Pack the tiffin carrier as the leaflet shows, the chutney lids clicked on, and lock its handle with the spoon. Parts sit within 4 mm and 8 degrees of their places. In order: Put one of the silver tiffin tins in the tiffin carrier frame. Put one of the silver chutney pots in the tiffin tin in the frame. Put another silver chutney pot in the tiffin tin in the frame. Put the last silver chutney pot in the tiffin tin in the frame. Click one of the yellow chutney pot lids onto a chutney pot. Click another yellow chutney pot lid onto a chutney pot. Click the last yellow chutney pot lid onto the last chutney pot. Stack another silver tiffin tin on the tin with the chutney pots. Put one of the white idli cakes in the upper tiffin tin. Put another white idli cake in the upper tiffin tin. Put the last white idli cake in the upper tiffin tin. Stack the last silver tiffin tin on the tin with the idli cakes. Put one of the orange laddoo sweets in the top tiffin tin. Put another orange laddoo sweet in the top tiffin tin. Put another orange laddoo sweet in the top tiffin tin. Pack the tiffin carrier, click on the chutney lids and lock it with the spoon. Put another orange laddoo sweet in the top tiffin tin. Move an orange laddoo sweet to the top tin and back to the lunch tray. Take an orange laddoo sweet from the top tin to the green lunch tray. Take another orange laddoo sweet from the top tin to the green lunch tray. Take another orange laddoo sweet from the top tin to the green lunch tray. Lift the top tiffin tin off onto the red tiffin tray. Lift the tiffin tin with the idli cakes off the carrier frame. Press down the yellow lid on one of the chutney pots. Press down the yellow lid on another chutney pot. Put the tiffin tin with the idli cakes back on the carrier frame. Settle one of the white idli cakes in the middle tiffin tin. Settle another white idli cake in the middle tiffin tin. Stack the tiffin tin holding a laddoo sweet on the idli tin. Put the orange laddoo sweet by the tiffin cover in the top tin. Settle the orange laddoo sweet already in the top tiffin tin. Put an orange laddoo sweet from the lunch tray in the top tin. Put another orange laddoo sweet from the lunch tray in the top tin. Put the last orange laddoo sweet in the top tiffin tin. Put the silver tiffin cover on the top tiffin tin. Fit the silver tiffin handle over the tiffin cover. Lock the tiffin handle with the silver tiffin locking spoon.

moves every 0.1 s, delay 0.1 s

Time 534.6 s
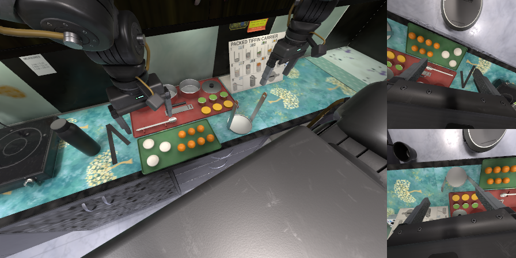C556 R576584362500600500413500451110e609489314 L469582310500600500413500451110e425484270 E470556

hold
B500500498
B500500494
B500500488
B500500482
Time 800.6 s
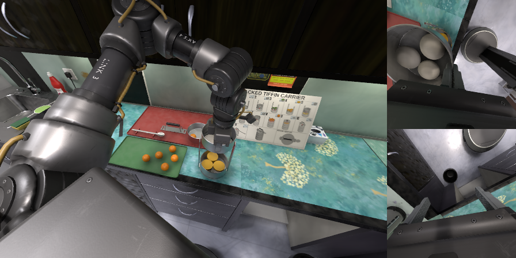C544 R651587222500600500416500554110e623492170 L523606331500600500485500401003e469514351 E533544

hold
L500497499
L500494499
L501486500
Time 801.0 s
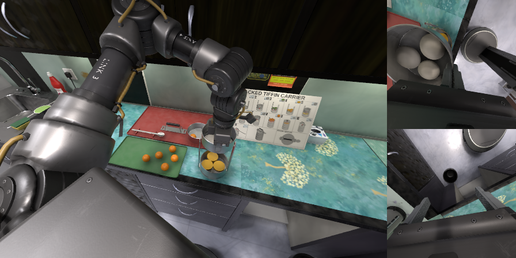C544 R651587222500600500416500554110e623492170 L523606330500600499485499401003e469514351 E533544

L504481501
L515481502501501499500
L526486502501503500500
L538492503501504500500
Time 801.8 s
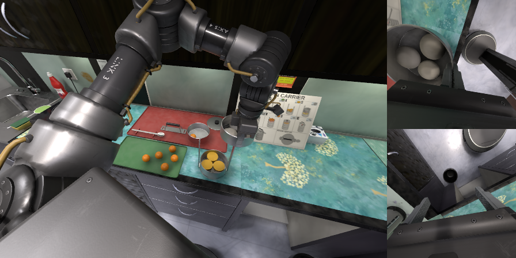C544 R651587222500600500416500554110e623492170 L543599333499600500479500402003e482510344 E533544

L546509505501503499500
L541519503
L535529502
L524539500501498499500
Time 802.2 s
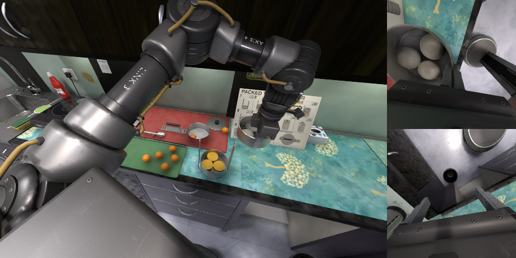C544 R651587222500600500416500554110e623492170 L560604334499600500476499403003e499515338 E533544

L516544500501497499500e520530498
L509548499501496499500e515531501
L505548500501496500500e512532502
L502548499501496500500e510534503
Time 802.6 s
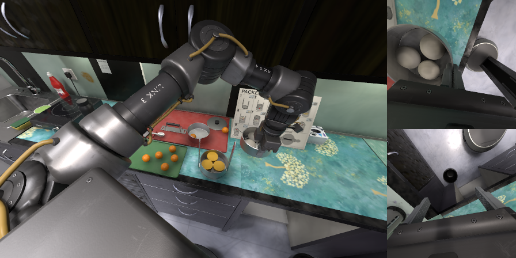C544 R651587222500600500416500554110e623492170 L566621334500600500479500402003e508526336 E533544

L501548500501497500500e508534503
L500548500501497500500e507534502
L500547501e506532501
L499542501500498499500
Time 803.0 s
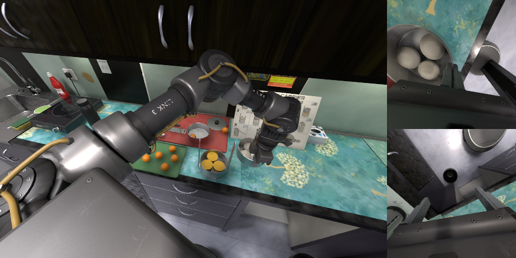C544 R651587222500600500416500554110e623492170 L567639334499600500483500401003e511540337 E533544

L499536500
L499529500
L500523500501499500500
L500516500
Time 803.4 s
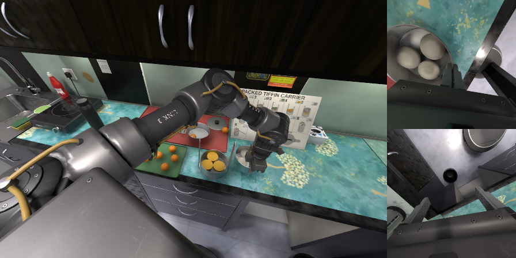C544 R651587222500600500416500554110e623492170 L566653334500600499485499401003e513551336 E533544

L500511500
L499506500
L499503500
hold
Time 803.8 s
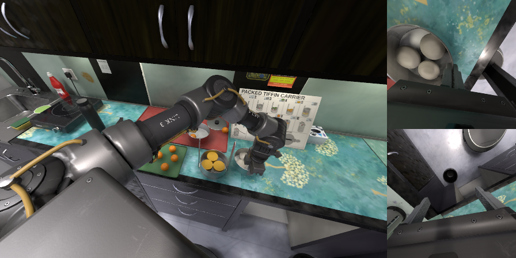C544 R651587222500600500416500554110e623492170 L566658334500600500485500401003e514555336 E533544

L500500500
hold
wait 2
L500500500500500500523
hold
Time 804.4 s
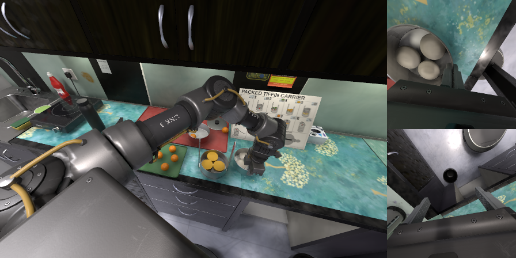C544 R651587222500600500416500554110e623492170 L566658334500600500485500401003e514555336 E533544

hold
hold
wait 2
L499498500
L499495500
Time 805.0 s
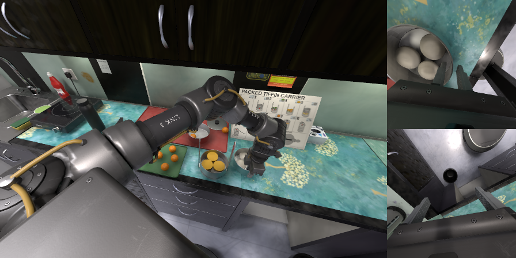C544 R651587222500600500416500554110e623492170 L567658334500600500486500401026e514555336 E533544

L500487500
L500476500
L498467499500496500500
L494463497500488502500
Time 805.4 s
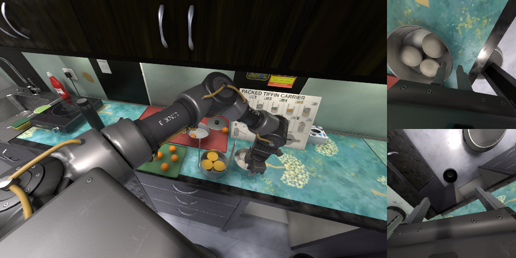C544 R651587222500600500416500554110e623492170 L567653334500600500485500401026e513552336 E533544

L490465495500478504500
L486468494500470505500
L482472493499466506500
L480474493498465506500e489486507
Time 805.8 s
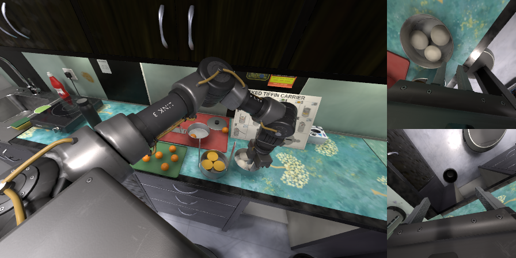C544 R651587222500600500416500554110e623492171 L563640333496600500510500401026e511544338 E533544

L478477494497465506500e487481507
L477478495497465505500e484478508
L473479496497464505500e477480513
L469480497496463504500e470489519
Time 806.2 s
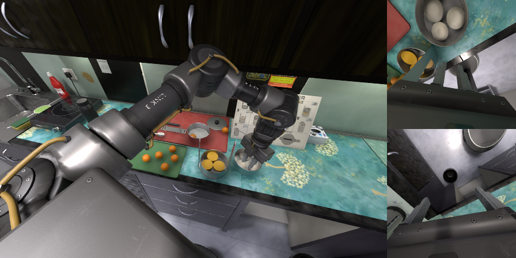C544 R651586222500600500416500554110e623492170 L555631330491599494554500416026e505537341 E533544

L465483501496464504500e463490522
L464486504496464503500e457491523
L464489508496463502500e453494523
L467493510497463501500
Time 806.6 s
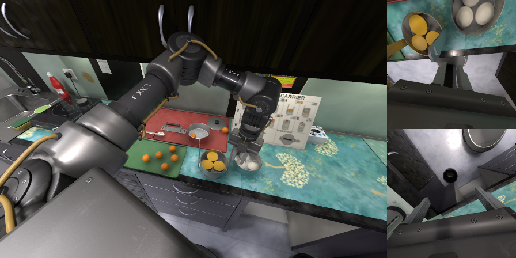C544 R651587222500600500416500554110e623492170 L543624330491598485587500451026e492532349 E533544

L471497512497463501500
L475502513497463501500
L481510514497464500500
L486519514498463500500
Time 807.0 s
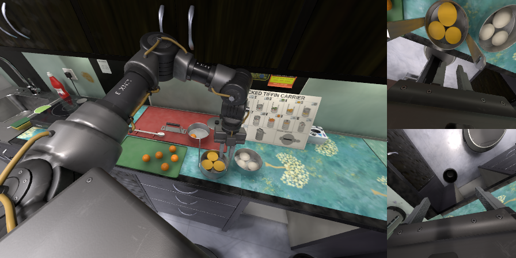C544 R651587222500600500416500554110e623492170 L532622334500598478600500498026e474535357 E533544

L493531514498464499500
L500541514497465499500
L505546512497469499500e489538505
L508542510498476499500e497530502
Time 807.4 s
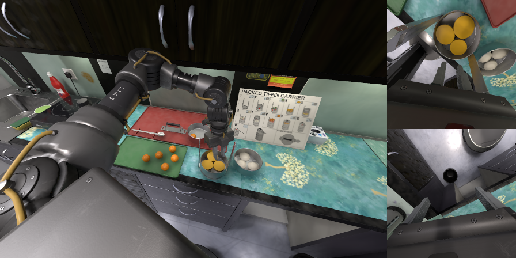C544 R651587222500600500416500554110e623492170 L528633340511597478590500544026e462546361 E533544

L507532506499484499500e500523502
L505520503500491499500
L502510501500495499500
hold
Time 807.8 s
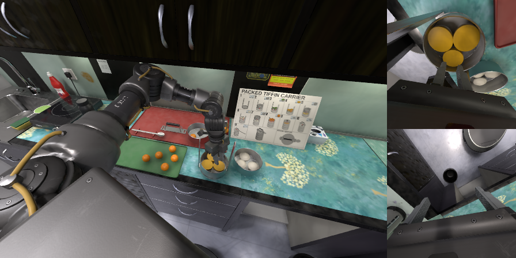C544 R651586222500600500416500554110e623492170 L531646342517596479576501565026e462556362 E533544

hold
hold
hold
L501500500500500500538
hold
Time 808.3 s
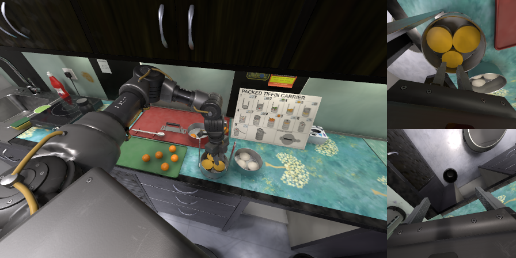C544 R651586222500600500416500554110e623492170 L531647343518596479575500566026e461557362 E533544

hold
hold
hold
hold
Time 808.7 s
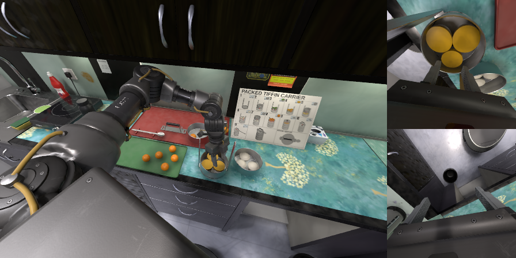C544 R651586222500600500416500554110e623492170 L531647343518596479575500566057e461557362 E533544

hold
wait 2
L500503500
L500507499
L501512499
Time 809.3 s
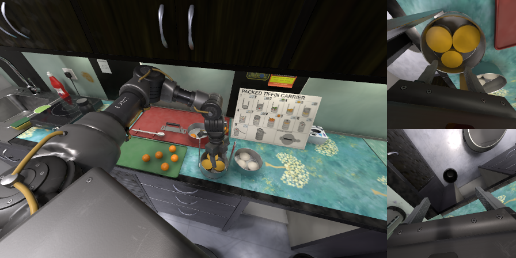C544 R651586222500600500416500554110e623492170 L531647343518596479575500566064e461557362 E533544

L501515500
L501516500
L500514500
L500509500
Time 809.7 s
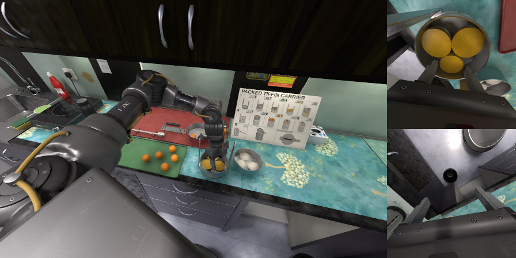C544 R651586222500600500416500554110e623492170 L531653342518596479575500566064e463561362 E533544

L500505500
hold
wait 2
L499500500500500500483
hold
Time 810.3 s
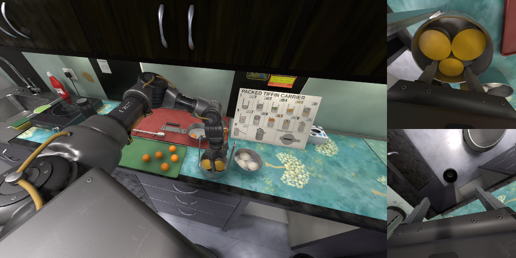C544 R651586222500600500416500554110e623492170 L532655342518596479575500566064e463562361 E533544

hold
L500500500
hold
L500499500
L500498500
L501498499
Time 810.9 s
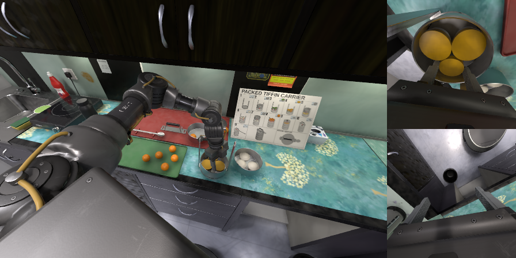C544 R651586222500600500416500554110e623492170 L531655343518596479575500566057e463562361 E533544

hold
L501500498
L501502499
hold
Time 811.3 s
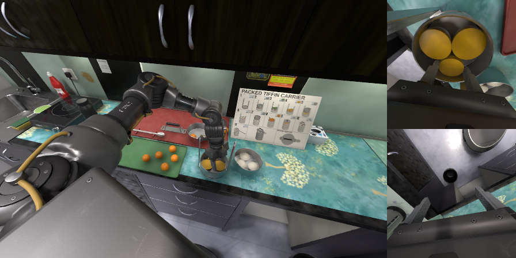C544 R651586222500600500416500554110e623492170 L532655342518596479575500566057e463562361 E533544

hold
hold
L499500500500500500510
L499500500500500500505
hold
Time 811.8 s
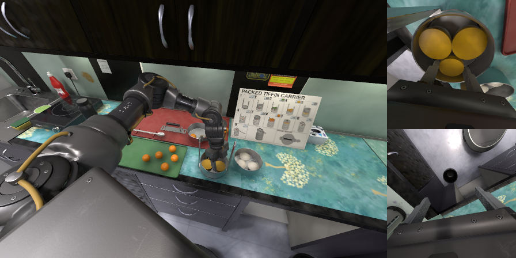C544 R651586222500600500416500554110e623492170 L532655342518596479575500566061e463563361 E533544

L500500500
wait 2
L500498500
L500496500
L500488500
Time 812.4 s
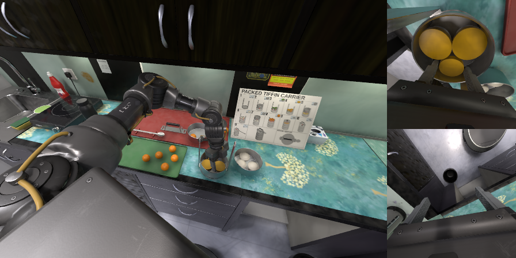C544 R651586222500600500416500554110e623492170 L532655342518596479575500566062e463562361 E533544

L500479500
L498476503501504501500
L495481509503510502500
L494490515505518503500
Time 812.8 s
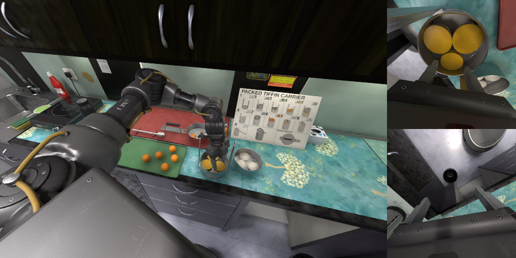C544 R651586222500600500416500554110e623492170 L532648342518596479576500565062e462558362 E533544

L492498519506524504500e516484497
L493502519507528505500e522482496
L493501516509530504500e519483496
L494500513510531503500
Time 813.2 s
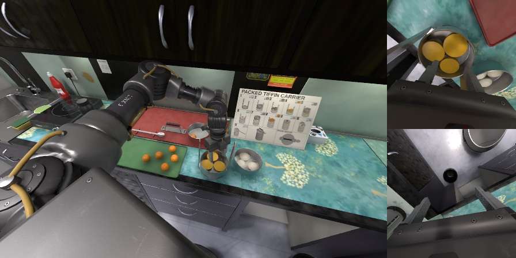C544 R651587222500600500416500554110e623492170 L529647349508598483591500541062e468552361 E533544

L493499512510531502500
L492500511510528501500
L493501509508523500500
L495501506506516500500
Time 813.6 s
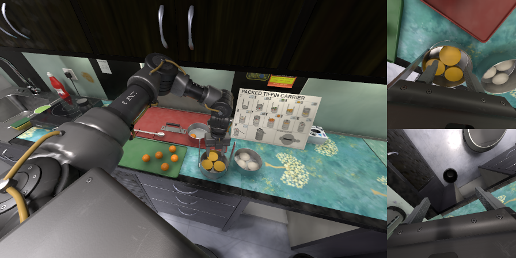C544 R651587222500600500416500554110e623492171 L526647354500600494600500502062e472547359 E533544

L497500504503510500500
L498500502502505500500
hold
hold
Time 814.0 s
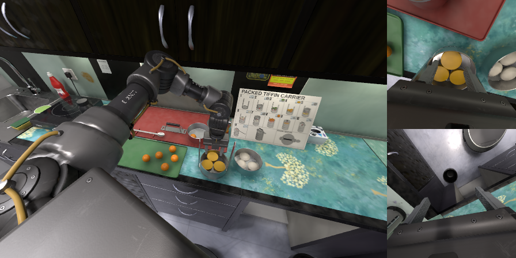C544 R651587222500600500416500554110e623492170 L525647356500600500599500485062e472546359 E533544

hold
L500502500500500500503
L500505499
L499511499
L499515499
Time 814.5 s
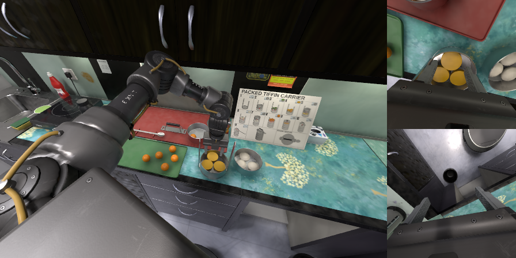C544 R651587222500600500416500554110e623492170 L525648356500600500599500485065e473547359 E533544

L499517500
L500516500
L500513500
L500508500
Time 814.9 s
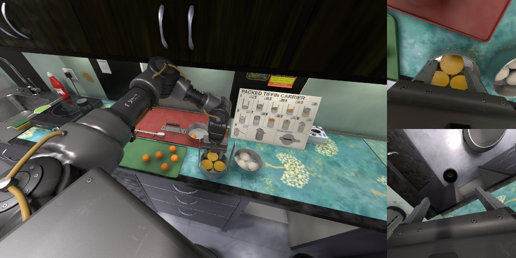C544 R651587222500600500416500554110e623492170 L525654355500600500599500485065e473551359 E533544

hold
hold
hold
L500500500500500500482
hold
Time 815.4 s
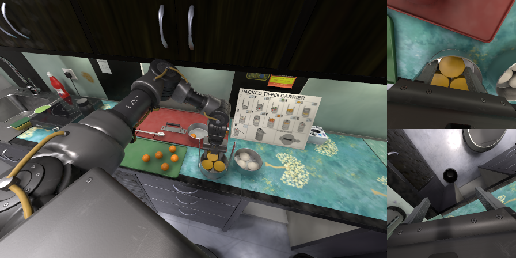C544 R651587222500600500416500554110e623492170 L525656355500600500599500485065e474553359 E533544

hold
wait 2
L499499500
L500498500
L502497500
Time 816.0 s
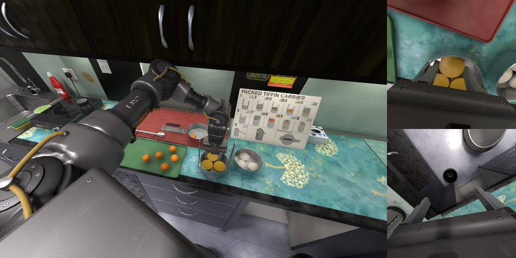C544 R651587222500600500416500554110e623492170 L525656355500600500599500485057e474553359 E533544

L504497499
L504499499
L504501499
L503502499
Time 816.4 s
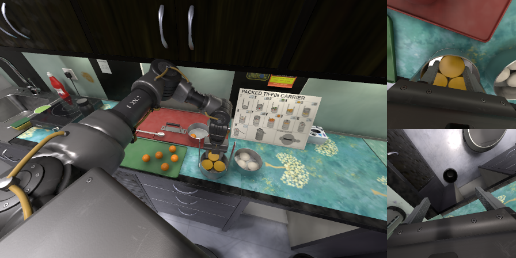C544 R651587222500600500416500554110e623492170 L526655355500600500599500485057e475552359 E533544

L502502500
L500502500
hold
hold
L499501500499500500510
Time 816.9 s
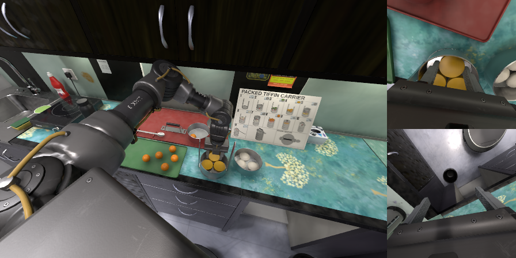C544 R651587222500600500416500554110e623492170 L527656355500600501599500485057e475553359 E533544

L499501500499500500505
hold
hold
L500498500
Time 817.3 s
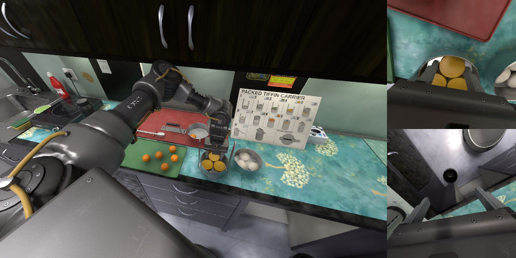C544 R651587222500600500416500554110e623492170 L526656355500600500599500485062e475553359 E533544

L500494500e501494499
L500485500e499486500
L500474499
L499463494500502500500
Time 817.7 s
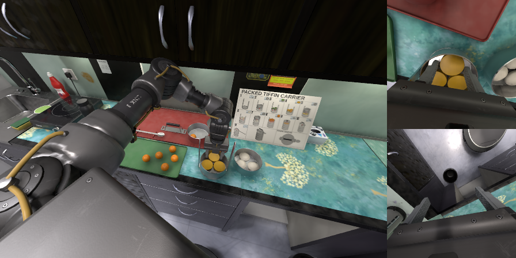C544 R651587222500600500416500554110e623492170 L526653355500600500599500485062e475551359 E533544

L498454486499506500500
L498450477498512501500
L500450470496516501500
L505458464496521502500e508466490
